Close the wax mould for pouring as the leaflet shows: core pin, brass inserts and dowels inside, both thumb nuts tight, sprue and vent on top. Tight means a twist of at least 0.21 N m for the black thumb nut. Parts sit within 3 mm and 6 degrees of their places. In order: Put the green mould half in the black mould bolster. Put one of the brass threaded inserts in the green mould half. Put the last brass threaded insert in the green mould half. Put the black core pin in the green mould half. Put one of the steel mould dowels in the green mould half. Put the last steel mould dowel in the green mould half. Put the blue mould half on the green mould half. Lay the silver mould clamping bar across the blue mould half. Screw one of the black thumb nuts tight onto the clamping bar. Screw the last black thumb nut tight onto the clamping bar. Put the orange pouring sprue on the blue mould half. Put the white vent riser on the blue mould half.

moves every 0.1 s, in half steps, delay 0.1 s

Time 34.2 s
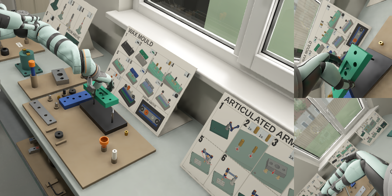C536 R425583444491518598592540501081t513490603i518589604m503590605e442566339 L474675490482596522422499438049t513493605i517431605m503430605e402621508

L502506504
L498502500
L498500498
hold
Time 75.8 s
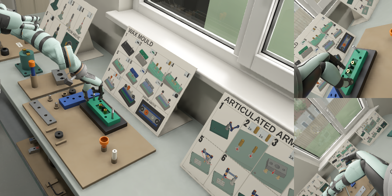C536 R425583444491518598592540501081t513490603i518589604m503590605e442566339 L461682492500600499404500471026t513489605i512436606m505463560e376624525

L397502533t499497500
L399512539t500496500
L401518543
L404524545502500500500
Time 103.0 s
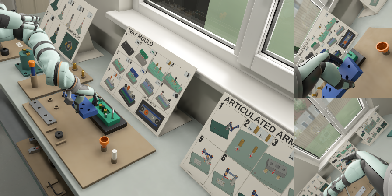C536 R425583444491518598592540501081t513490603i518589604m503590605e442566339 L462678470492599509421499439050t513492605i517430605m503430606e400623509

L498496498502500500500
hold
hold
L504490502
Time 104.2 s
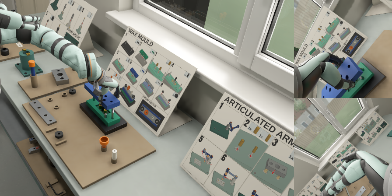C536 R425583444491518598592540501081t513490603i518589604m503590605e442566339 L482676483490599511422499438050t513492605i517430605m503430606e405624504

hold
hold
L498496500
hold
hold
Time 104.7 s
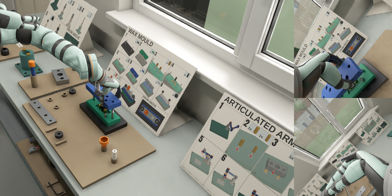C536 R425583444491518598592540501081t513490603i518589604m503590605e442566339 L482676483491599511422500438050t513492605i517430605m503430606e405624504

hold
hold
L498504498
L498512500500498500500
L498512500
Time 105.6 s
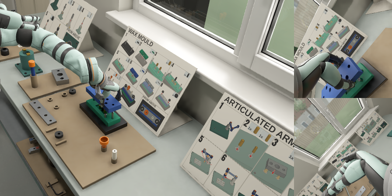C536 R425583444491518598592540501081t513490603i518589604m503590605e442566339 L482680483491599511422499437050t513492605i517430605m503430606e405626504

L498502498
hold
hold
hold
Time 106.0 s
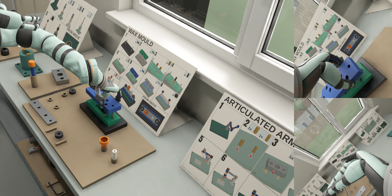C536 R425583444491518598592540501081t513490603i518589604m503590605e442566339 L482681483491599511422500437050t513492605i517430605m503430606e405627503

L498500500
L498504500
L498510498
L498514498e502504496
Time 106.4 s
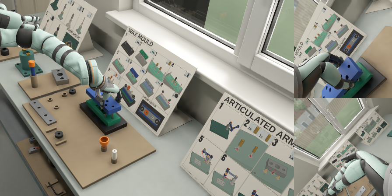C536 R425583444491518598592540501081t513490603i518589604m503590605e442566339 L482682483491599511422499437050t513492605i517430605m503430606e405627503

L498512500
L498508500
hold
hold
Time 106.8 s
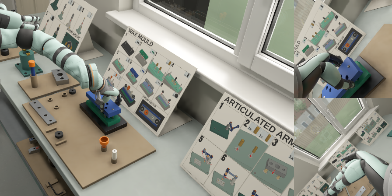C536 R425583444491518598592540501081t513490603i518589604m503590605e442566339 L482685483491599511422500437050t513492605i517430605m503430606e405628503

hold
L498500498
L498504498
L498510498
L498514500
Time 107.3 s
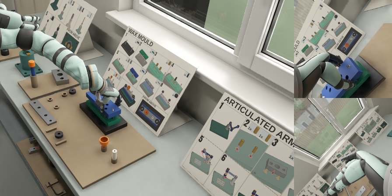C536 R425583444491518598592540501081t513490603i518589604m503590605e442566339 L482687483491599511422499437050t513492605i517430605m503430606e405629502

L496514500
L496512500
L498508498
L498502498
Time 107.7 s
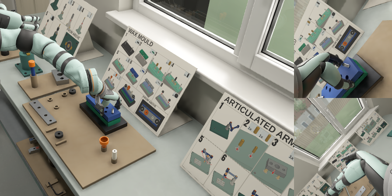C536 R425583444491518598592540501081t513490603i518589604m503590605e442566339 L482691483490599511422499437050t513492605i517430605m503430606e405631502

hold
hold
Lt501471494i500519497m500511497
L498492500t500490500i500506500m500504500
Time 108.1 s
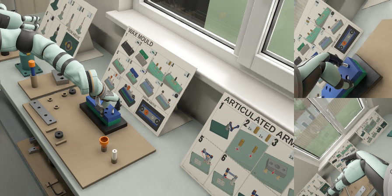C536 R425583444491518598592540501081t513490603i518589604m503590605e442566339 L482691483491599511422500437050t513493605i517430605m503430606e405631502

Lt500501500i500499500m500499500
Lt500501500
Lt500501500i500498500m500498500
L498494498t500501500i500498500m500498500
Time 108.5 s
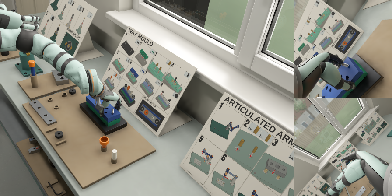C536 R425583444491518598592540501081t513490603i518589604m503590605e442566339 L482691483491599511422500437054t513495605i517429605m503428606e405631502

L498488498t500505499i500494500m500494500
L498482498t500509499i500489500m500490499
L498468500i500490500m500490500
L498458500t500505500i500495500m500495500
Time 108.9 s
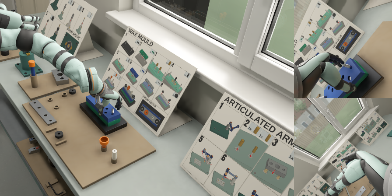C536 R425583444491518598592540501081t513490603i518589604m503590605e442566339 L482687483491599511422500437071t512503604i518418606m503419605e405629503

L498464498
L496476498t500500501
L498486500
Lt500499500
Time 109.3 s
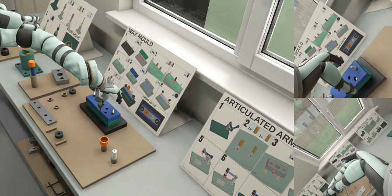C536 R425583444491518598592540501081t513490603i518589604m503590605e442566339 L482682483491599511422500437074t512505604i518418605m503418606e405627503

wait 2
Lm500501499
Lt500502500i499498500m500514497
Lt500504500i497496499m501532487
Lt500506499i496494498m502542467
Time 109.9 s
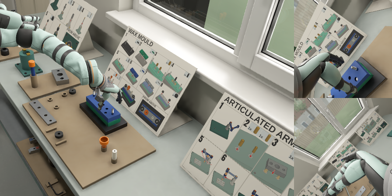C536 R425583444491518598592540501081t513490603i518589604m503590605e442566339 L482682483491599511422500437072t512504604i517417606m503421605e405627503

Lt500505499m502531462
Li498497499m501515471
hold
Lm500501495
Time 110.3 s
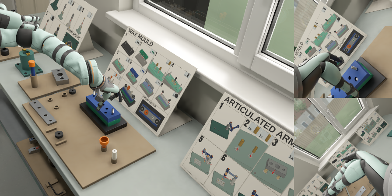C536 R425583444491518598592540501081t513490603i518589604m503590605e442566339 L482682483491599511422500437060t512510603i513411604m505463566e405627503

hold
L494496500t500495501i499510499
L486494499t501491500i500517491
L466494500498500498500t501488495
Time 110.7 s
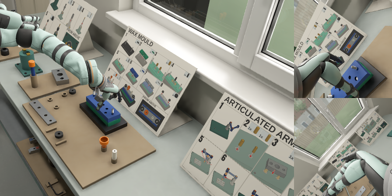C536 R425583444491518598592540501081t513490603i518589604m503590605e442566339 L482682483491599511422500437055t512508604i513417604m505464563e405627504

L440494498t500487489i500504494
L420498500496498498500t500496494i500501496e457492545
L408508501496498498500t500496493i500500498e448492548
L402514503496498498500t500496500i500506498m500500499
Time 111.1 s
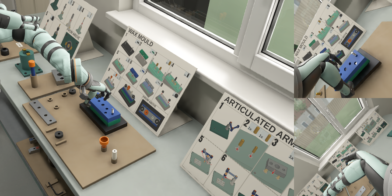C536 R425583444491518598592540501081t513490603i518589604m503590605e442566339 L468682483493599509422500437037t513495597i513427595m505464563e398626511

L400518503496498498500t500498498i499500500m500499500
L402520503496498500500t500500498i500499500
L401522505494498500500
L401524507494498498500
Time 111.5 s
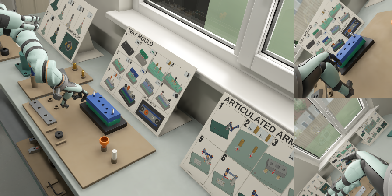C536 R425583444491518598592540501081t513490603i518589604m503590605e442566339 L447686484496600506423500436035t513493594i513428594m505463562e385626521

L403526507496498498500m500501500
L405530509496498498500
L407534513496498498500
L418536518496498498500
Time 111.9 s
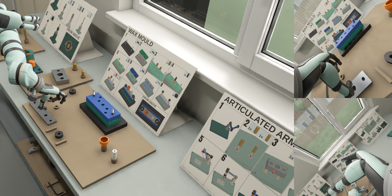C536 R425583444491518598592540501081t513490603i518589604m503590605e443566339 L426693486499600503424501435035t513494593i513428594m505464563e370627527

L438538526496498498500
L460532523
L483518517
L497508510500498500500e500492502
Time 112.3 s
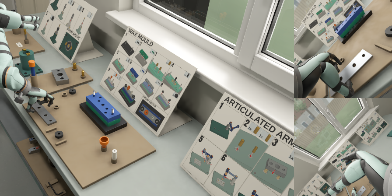C536 R425583444491518598592540501081t513490603i518589604m503590605e443566339 L415701491500600500424500435035t513494593i513428594m505464563e357627530

Le506494500
hold
hold
hold
hold
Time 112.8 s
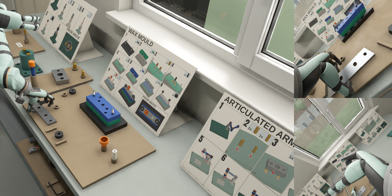C536 R425583444491518598592540501081t513490603i518589604m503590605e443566339 L415702492500600500425500434035t513494593i513428594m505464563e357626531

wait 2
L498498498t500497499i500501500
L498502498t500492499i501507499m500500499
L498508498t500497498i500503497m500499500
L498514498t500495499i500505499m500500499
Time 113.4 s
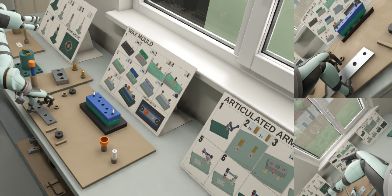C536 R425583444491518598592540501081t513490603i518589604m503590605e443566339 L415703492500600500425500434028t513489592i514432593m505464562e357627530

L498514498t500489498i501511498m500500498
L498508498t500501499i500499499m500500501
Lm500500501
Lt499507500
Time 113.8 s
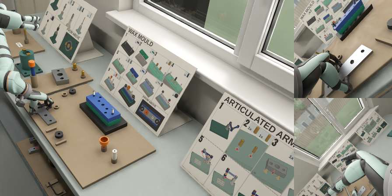C536 R425583444491518598592540501081t513490603i518589604m503590605e443566339 L414705492500600500425500434025t513487591i513434591m505464562e357628530

Lt499504500
Lt500501500
Lt500498500i500503501
L500498498500502498500t501495500i500505501
L500500498i500505500
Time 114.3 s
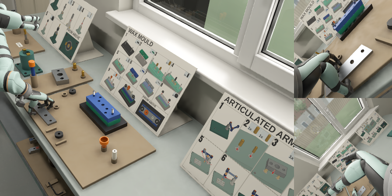C536 R425583444491518598592540501081t513490603i518589604m503590605e443566339 L415705492500600500425500434028t513489591i513433592m505464562e357628530

Lt501495500i501505500
Li501505500
Li500505500
Lt500501500i500505500
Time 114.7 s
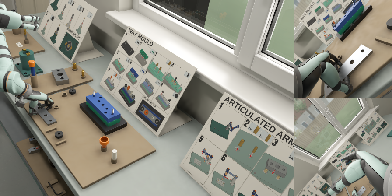C536 R425583444491518598592540501081t513490603i518589604m503590605e443566339 L415706492501600500424501435022t514485591i514437591m505464562e357628530

Lt500502500i500501500
Lt500497499i501505499m500500499
Lt500491498i501508497m500500497
Lt501488497i502511496
Lm500500497
Lt501487497i502513496m500500497
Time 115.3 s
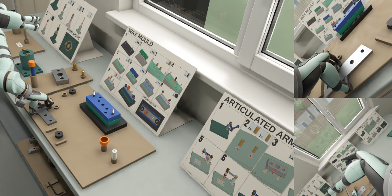C536 R425583444491518598592540501081t513490603i518589604m503590605e443566339 L415706492501600500424501435019t513484590i514440591m505463560e357628530

L498494496
L500490496m500500497
L504478498500500500500i502513495
L510462499
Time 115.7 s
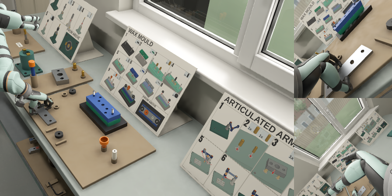C536 R425583444491518598592540501081t513490603i518589604m503590605e443566339 L415705492501600500424500434019t513484591i514440592m505463557e357628530

L528446498m500500498
L548438499500502500500
L568440499
L582448498m500499498
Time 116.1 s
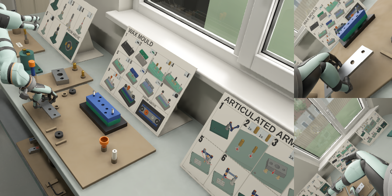C536 R425583444491518598592540501081t513490603i518589604m503590605e443566339 L423694492500600500424500435019t513484591i514440592m505463554e361622530

L588454498500502500500
L590458498e559494482
L592464499e562494480
L594468499500502498500
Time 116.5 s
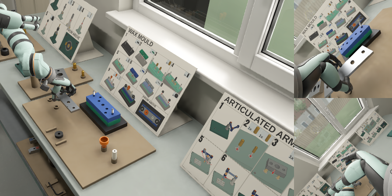C536 R425583444491518598592540501081t513490603i518589604m503590605e442566339 L443685492500600500423499436020t513483591i514440592m505462553e374621527

L596472499
L594476499502502498500
L586486498502504498500
L576494499
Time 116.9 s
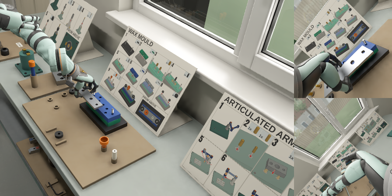C536 R425583444491518598592540501081t513490603i518589604m503590605e442566339 L464680493499600500422499437020t513483591i514440592m505462553e387622520

L550500500
L524500500
L508498501
L500498498
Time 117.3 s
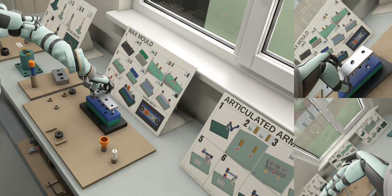C536 R425583444491518598592540501081t513490603i518589604m503590605e442566339 L474681493500600500422500438020t513483591i514440592m505462553e392624517

L498498498
hold
hold
hold
hold
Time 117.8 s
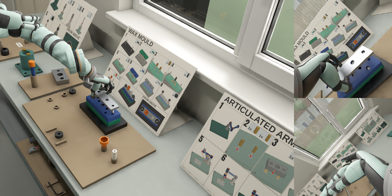C536 R425583444491518598592540501081t513490603i518589604m503590605e442566339 L474681493500600500422500438020t513483591i514440592m505462553e392624517

L498500500494500498500
L498504502492500495500
L498506502494500496500
L498506500
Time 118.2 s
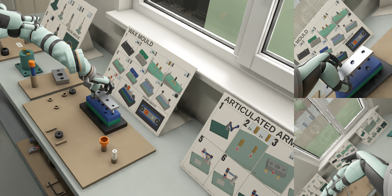C536 R425583444491518598592540501081t513490603i518589604m503590605e442566339 L474682493502600496422500438020t513483591i514440592m505462553e391625517

L498504498
L498502498
L498502498
L498502498
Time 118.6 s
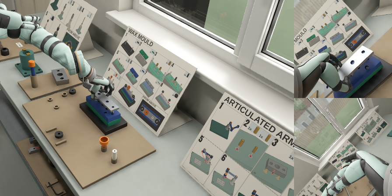C536 R425583444491518598592540501081t513490603i518589604m503590605e442566339 L474684493503600496422499438020t513483591i514440592m505462553e390626517

L498502498
L498502498
hold
hold
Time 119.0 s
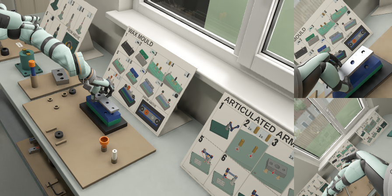C536 R425583444491518598592540501081t513490603i518589604m503590605e442566339 L474685493503600496422500438020t513483591i514440592m505462553e390627517

hold
L498498498
L498502498
L498508498
L498510498
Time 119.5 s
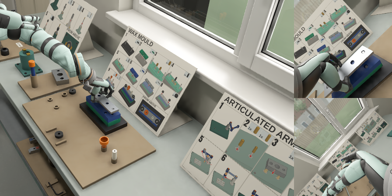C536 R425583444491518598592540501081t513490603i518589604m503590605e442566339 L474686493503600496422500438020t513483591i514440592m505462553e390627517

L498512498
L498512498
L498508500
L498504500
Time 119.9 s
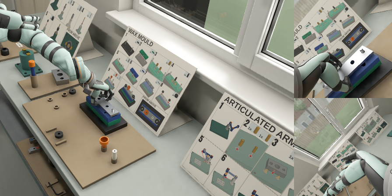C536 R425583444491518598592540501081t513490603i518589604m503590605e442566339 L474690493503600496422499438020t513483591i514440592m505462553e390630516

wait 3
L498494498t501493498i501507498
Lt500499500i500501500
L498494498t500501500i500499500
Lt500502500i500498500
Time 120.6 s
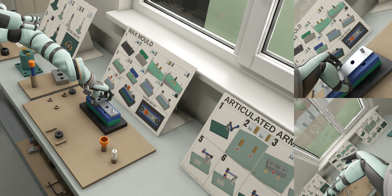C536 R425583444491518598592540501081t513490603i518589604m503590605e442566339 L474690493503600496422500438020t514484591i514440592m505462553e390630516

Lt500503500i500498500
L498494498t500503500i500498500
L498484498t499507501i499491500m500501504
L498474498t499507502i499491502m500501506e502482502
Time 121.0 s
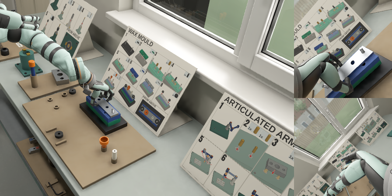C536 R425583444491518598592540501081t513490603i518589604m503590605e442566339 L474690493503600496422500438024t513487591i514437592m505462553e390630516

L498468498m500501507
L498468498m500500505
L498480498m500500504
hold
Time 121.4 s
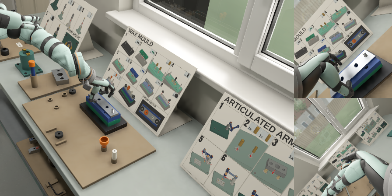C536 R425583444491518598592540501081t513490603i518589604m503590605e442566339 L474684493503600496422500438035t513493593i513428594m505464560e390626517

hold
hold
Li500499501
Lt501503505i500495506
Lt503509509i500489509
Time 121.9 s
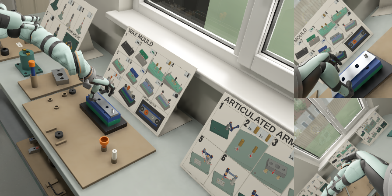C536 R425583444491518598592540501081t513490603i518589604m503590605e442566339 L474684493503600496422500438036t513494594i512426596m505464562e390625517

Lt501514509i500486508
Lt502513506i501489504
Lt499508502
Lt499503500
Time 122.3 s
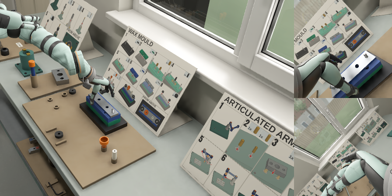C536 R425583444491518598592540501081t513490603i518589604m503590605e442566339 L474684493503600496422500438059t515509604i513411604m505464562e390625517

Lt498502499
Lt499501500
L494494502t499491501i499505501
L490492505500496500500i500511501
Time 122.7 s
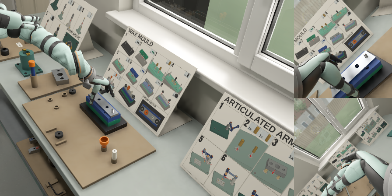C536 R425583444491518598592540501081t513490603i518589604m503590605e442566339 L474683493503600496422500438058t513509604i513412604m505464562e390625518

L477488518500488500500i500508501
L457486537502480502500t500495500i500506500
L442490554502472502500t500495500i500505500
L431500563502468502500t500497500
